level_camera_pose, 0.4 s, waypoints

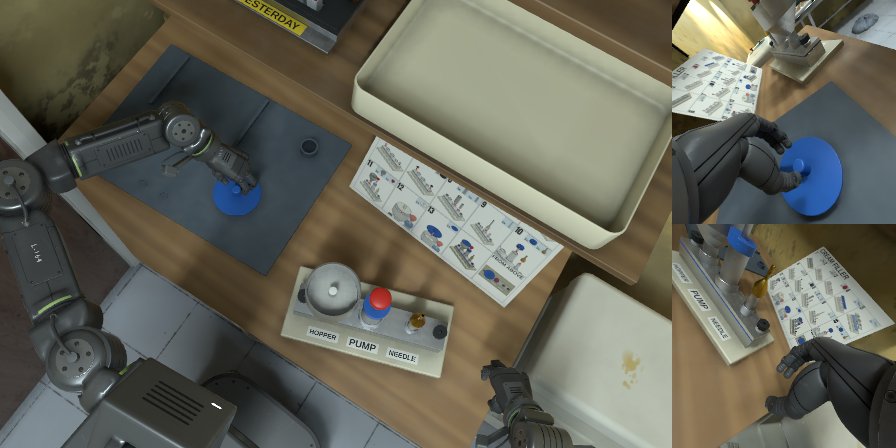R 333 1124 87, 0 100 0, -4 0 100, 33, tips 13 17 104, 20 62 105, 5 62 105, -8 34 55, -18 32 50. L -154 1185 504, 1 100 0, -94 1 33, 31, tips 12 -18 104, 20 -61 105, 5 -62 105, -8 -34 55, -18 -33 50. Base. Camera 1251, 5 94 33, 100 -5 0
R583781272500600500496500600033t500500500i500500500m500500500r500500500l500500500 L462796376501600500406501533031t500500500i500500500m500500500r500500500l500500500 B500500500

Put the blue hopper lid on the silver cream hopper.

Rt501500500m500499499 L462803376500600500406500534019t501493500i500508500m500508500
